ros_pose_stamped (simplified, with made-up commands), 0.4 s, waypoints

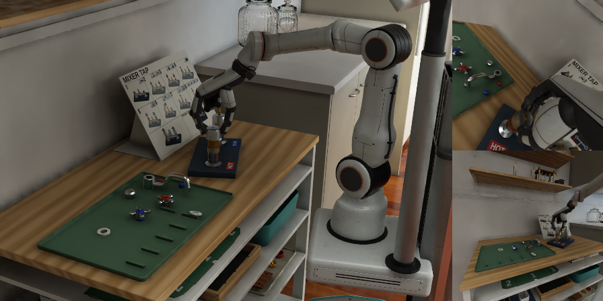R 518 -164 148, 0 0 -100, 100 8 0, 38, tips 21 37 176, 34 97 178, 9 95 178, -15 61 79, -31 60 72. Base. Camera 106 1601 857, 19 -90 -40, -98 -21 1
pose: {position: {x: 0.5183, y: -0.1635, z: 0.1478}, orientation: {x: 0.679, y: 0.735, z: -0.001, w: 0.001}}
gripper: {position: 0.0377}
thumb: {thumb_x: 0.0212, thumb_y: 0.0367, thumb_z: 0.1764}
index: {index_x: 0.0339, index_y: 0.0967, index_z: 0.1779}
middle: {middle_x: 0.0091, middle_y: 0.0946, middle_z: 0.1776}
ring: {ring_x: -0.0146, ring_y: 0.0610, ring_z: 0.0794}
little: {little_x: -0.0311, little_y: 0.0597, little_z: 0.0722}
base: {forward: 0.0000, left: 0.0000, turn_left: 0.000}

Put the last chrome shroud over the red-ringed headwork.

pose: {position: {x: 0.5178, y: -0.1630, z: 0.1317}, orientation: {x: 0.683, y: 0.730, z: -0.001, w: 0.001}}
gripper: {position: 0.0227}
thumb: {thumb_x: 0.0222, thumb_y: 0.0485, thumb_z: 0.1744}
index: {index_x: 0.0329, index_y: 0.0892, index_z: 0.1762}
middle: {middle_x: 0.0089, middle_y: 0.0890, middle_z: 0.1758}
ring: {ring_x: -0.0149, ring_y: 0.0615, ring_z: 0.0791}
little: {little_x: -0.0305, little_y: 0.0596, little_z: 0.0722}
base: {forward: 0.0000, left: -0.0006, turn_left: 0.000}
